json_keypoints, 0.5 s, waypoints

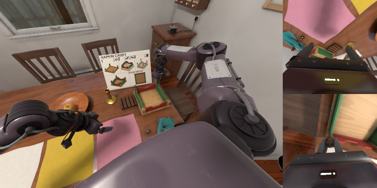R 535 -477 90, 0 0 -100, -9 100 0, 26. L 388 29 184, 17 -39 -91, 92 39 0, 110. Base. Head -33 52. Camera 119 -42 671, 51 -33 -79, -54 -84 0
{"right": {"points": [534.5, -477.9, 210.0, 536.7, -500.2, 89.9, 532.4, -454.6, 90.1]}, "left": {"points": [368.4, 75.7, 293.0, 448.1, 54.5, 184.2, 328.4, 3.8, 184.1]}, "base": [0.0, 0.0, 0.000], "head": [-0.576, 0.908]}

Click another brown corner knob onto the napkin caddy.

{"right": {"points": [533.4, -475.9, 200.0, 533.7, -486.3, 80.0, 532.0, -466.3, 79.9]}, "left": {"points": [368.5, 76.3, 292.9, 448.3, 55.4, 184.2, 328.7, 4.5, 183.9]}, "base": [-0.9, -0.2, -0.001]}
